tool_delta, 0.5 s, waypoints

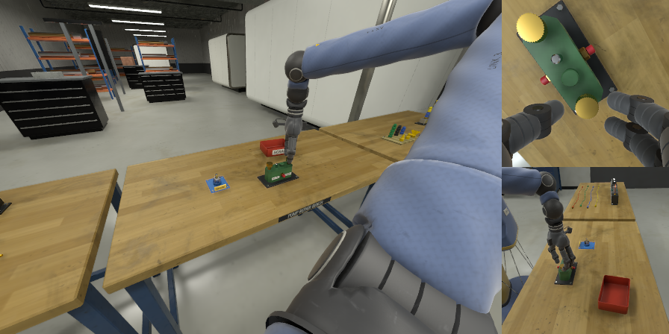R 174 366 698, 0 100 1, 18 -1 98, 46, tips 0 -35 177, 15 33 178, -15 33 178. Camera 477, 0 52 85, 100 0 0

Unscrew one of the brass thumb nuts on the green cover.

R501499511500500504484t500510500i500492501m500492501
